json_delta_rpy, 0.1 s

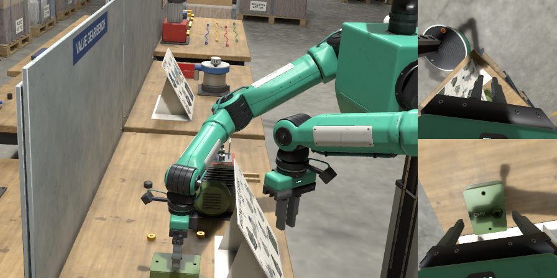R 632 48 101, 1 -2 -100, -25 -97 2, 110. L 453 324 319, -1 0 -100, 92 39 -1, 19. Base. Camera 924 1454 933, -23 -91 -34, -97 23 6

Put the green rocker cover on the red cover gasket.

{"right": {"position": {"x": 0.6, "y": -0.1, "z": -9.2}}}
